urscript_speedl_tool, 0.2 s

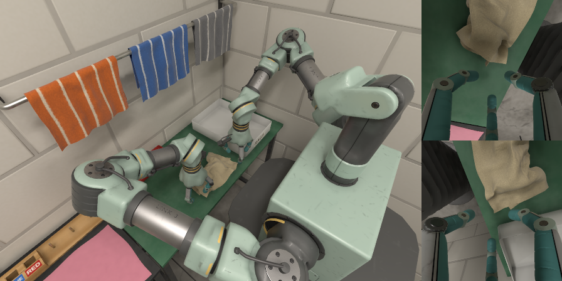R 93 712 614, 0 100 0, -8 0 100, 66, tips 0 -41 146, 35 20 147, -36 21 146. L -77 735 451, 0 100 0, 99 0 16, 52, tips 0 34 147, 29 -17 147, -29 -16 147. Base. Camera 1625, -2 72 70, 100 3 0

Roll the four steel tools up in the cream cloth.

speedl(in_tool([0.005, -0.004, 0.016, 0.00, 0.01, -0.63]), a=5) # right
rq_move(137) # right
set_thumb([0.000, 0.000, 0.000]) # right
set_index([0.000, 0.000, 0.000]) # right
set_middle([0.000, 0.000, 0.000]) # right
speedl(in_tool([-0.005, 0.013, 0.006, 0.00, 0.00, 0.64]), a=5) # left
rq_move(162) # left
set_thumb([0.000, 0.000, 0.000]) # left
set_index([0.000, 0.000, 0.000]) # left
set_middle([0.000, 0.000, 0.000]) # left
set_base([0.000, 0.000, 0.00])
